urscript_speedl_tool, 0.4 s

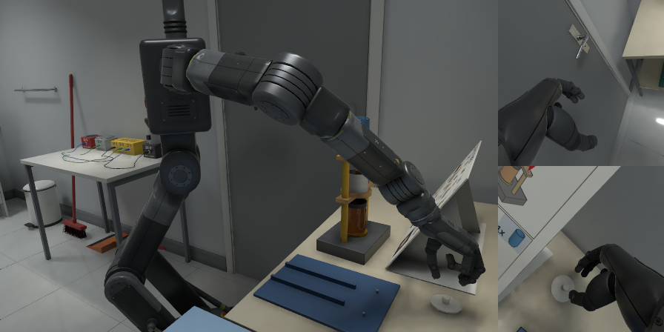R 393 427 634, 0 100 0, 92 0 -39, 32, tips 15 23 125, 23 71 126, 6 70 126, -10 40 66, -21 39 60. L 64 159 1540, 0 100 0, -97 0 -24, 70, tips 15 -4 124, 24 -89 126, 6 -90 126, -10 -40 66, -22 -39 59. Base. Camera 503, -1 27 96, 100 5 0

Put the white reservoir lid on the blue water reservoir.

speedl(in_tool([0.000, -0.003, 0.030, 0.00, 0.00, 0.01]), a=5) # right
rq_move(169) # right
set_thumb([0.000, 0.000, 0.000]) # right
set_index([0.000, 0.000, 0.000]) # right
set_middle([0.000, 0.000, 0.000]) # right
set_ring([0.000, 0.000, 0.000]) # right
set_little([0.000, 0.000, 0.000]) # right
speedl(in_tool([-0.001, 0.001, 0.000, 0.00, 0.00, 0.00]), a=5) # left
rq_move(68) # left
set_thumb([0.000, 0.000, 0.000]) # left
set_index([0.000, 0.000, 0.000]) # left
set_middle([0.000, 0.000, 0.000]) # left
set_ring([0.000, 0.000, 0.000]) # left
set_little([0.000, 0.000, 0.000]) # left
set_base([0.000, 0.000, 0.000])
